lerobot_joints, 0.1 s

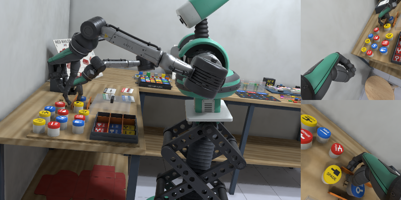R joints 75 24 -75 85 38 -70 55, 610 -18 839, 0 0 -100, 99 14 0, 16, tips 15 31 124, 24 62 125, 7 62 125, -10 40 66, -22 39 60. L joints 81 92 -56 97 105 -71 -21, 478 458 1046, 1 0 -100, -90 43 -1, 0, tips 16 -42 124, 24 -51 125, 7 -51 125, -10 -41 60, -22 -40 54. Torso joints 220. Camera 169 1317 1298, 5 -96 -28, -99 -9 13
{"right_j1.pos": 74.8, "right_j2.pos": 23.7, "right_j3.pos": -74.9, "right_j4.pos": 85.3, "right_j5.pos": 38.4, "right_j6.pos": -69.5, "right_j7.pos": 54.7, "right_grip.pos": 17, "right_thumb_x.pos": 14.7, "right_thumb_y.pos": 30.8, "right_thumb_z.pos": 124.3, "right_index_x.pos": 23.9, "right_index_y.pos": 62.3, "right_index_z.pos": 125.4, "right_middle_x.pos": 6.5, "right_middle_y.pos": 62.1, "right_middle_z.pos": 125.4, "right_ring_x.pos": -10.3, "right_ring_y.pos": 39.8, "right_ring_z.pos": 66.0, "right_little_x.pos": -21.7, "right_little_y.pos": 39.3, "right_little_z.pos": 59.6, "left_j1.pos": 81.5, "left_j2.pos": 92.3, "left_j3.pos": -56.4, "left_j4.pos": 96.8, "left_j5.pos": 105.3, "left_j6.pos": -70.7, "left_j7.pos": -20.9, "left_grip.pos": 0, "left_thumb_x.pos": 15.6, "left_thumb_y.pos": -42.3, "left_thumb_z.pos": 123.9, "left_index_x.pos": 24.1, "left_index_y.pos": -50.7, "left_index_z.pos": 125.4, "left_middle_x.pos": 6.8, "left_middle_y.pos": -50.5, "left_middle_z.pos": 124.7, "left_ring_x.pos": -9.9, "left_ring_y.pos": -41.2, "left_ring_z.pos": 60.2, "left_little_x.pos": -21.6, "left_little_y.pos": -40.4, "left_little_z.pos": 54.4, "t1.pos": 220.1}

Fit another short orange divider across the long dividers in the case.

{"right_j1.pos": 74.7, "right_j2.pos": 23.7, "right_j3.pos": -74.9, "right_j4.pos": 85.2, "right_j5.pos": 38.3, "right_j6.pos": -69.5, "right_j7.pos": 54.8, "right_grip.pos": 15, "right_thumb_x.pos": 14.7, "right_thumb_y.pos": 33.4, "right_thumb_z.pos": 124.3, "right_index_x.pos": 23.9, "right_index_y.pos": 59.8, "right_index_z.pos": 125.4, "right_middle_x.pos": 6.5, "right_middle_y.pos": 59.7, "right_middle_z.pos": 125.4, "right_ring_x.pos": -10.4, "right_ring_y.pos": 39.8, "right_ring_z.pos": 66.0, "right_little_x.pos": -21.0, "right_little_y.pos": 39.3, "right_little_z.pos": 59.0, "left_j1.pos": 81.5, "left_j2.pos": 92.3, "left_j3.pos": -56.4, "left_j4.pos": 96.8, "left_j5.pos": 105.3, "left_j6.pos": -70.7, "left_j7.pos": -20.9, "left_grip.pos": 0, "left_thumb_x.pos": 16.1, "left_thumb_y.pos": -45.5, "left_thumb_z.pos": 122.8, "left_index_x.pos": 22.7, "left_index_y.pos": -48.4, "left_index_z.pos": 124.4, "left_middle_x.pos": 5.9, "left_middle_y.pos": -48.9, "left_middle_z.pos": 124.2, "left_ring_x.pos": -10.1, "left_ring_y.pos": -41.4, "left_ring_z.pos": 59.7, "left_little_x.pos": -21.0, "left_little_y.pos": -40.3, "left_little_z.pos": 54.1, "t1.pos": 220.1}
